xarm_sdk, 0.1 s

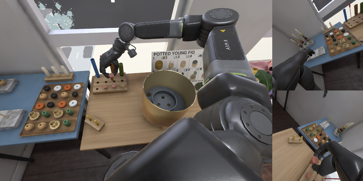R 480 -194 253, 3 0 -100, 28 96 1, 19, tips 15 30 124, 25 65 126, 6 62 125, -10 43 57, -22 42 52. L 372 403 338, -1 0 -100, -97 26 0, 96, tips 14 31 112, 21 -124 112, 4 -125 113, -13 -125 110, -29 -121 89. Base. Head -36 52. Camera 65 -44 676, 48 -36 -80, -59 -81 2
right.set_servo_cartesian([479.7, -193.9, 252.8, 179.4, 1.7, 163.9])
right.set_gripper_position(168)
right.move_thumb(14.9, 29.6, 124.5)
right.move_index(24.7, 64.6, 126.0)
right.move_middle(6.3, 62.4, 125.1)
right.move_ring(-10.0, 42.6, 56.7)
right.move_little(-22.0, 41.6, 51.8)
left.set_servo_cartesian([372.3, 402.9, 338.4, 179.8, -0.3, -104.8])
left.set_gripper_position(850)
left.move_thumb(14.5, 30.8, 112.4)
left.move_index(21.3, -124.0, 112.0)
left.move_middle(4.4, -124.6, 113.3)
left.move_ring(-12.7, -125.1, 109.9)
left.move_little(-29.3, -120.6, 88.7)
base.move(0.0, 0.0, 0.0)
head.move(-36.0, 51.8)

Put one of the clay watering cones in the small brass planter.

right.set_servo_cartesian([433.1, -221.5, 294.3, 179.6, 1.0, 176.4])
right.set_gripper_position(35)
right.move_thumb(17.9, 47.6, 118.5)
right.move_index(21.7, 53.6, 122.0)
right.move_middle(6.3, 56.4, 122.1)
right.move_ring(-9.8, 43.3, 55.7)
right.move_little(-21.6, 41.6, 51.9)
left.set_servo_cartesian([372.1, 402.8, 338.7, 179.8, -0.3, -104.8])
left.move_thumb(14.5, 30.9, 112.4)
left.move_index(21.2, -124.3, 111.2)
left.move_little(-29.2, -121.0, 88.4)
head.move(-35.9, 51.8)
